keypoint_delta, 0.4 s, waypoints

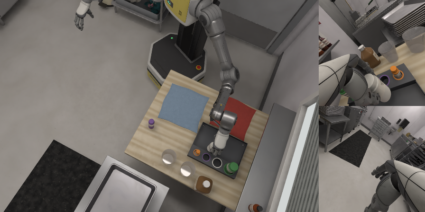R -435 1367 1140, 0 100 0, -61 0 -79, 104, tips 9 -10 133, 25 112 135, 6 113 135, -11 113 131. L 384 1443 309, -1 100 -6, 26 6 96, 40, tips 13 -17 134, 25 -73 136, 6 -74 135, -11 -67 131. Base. Camera 1578, 4 93 37, 100 -4 0

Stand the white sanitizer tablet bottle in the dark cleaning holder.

R500500500t500500500i500500500m500500500r500500500 L538507423500498481493499515t500476495i499515496m500507498 B500500500
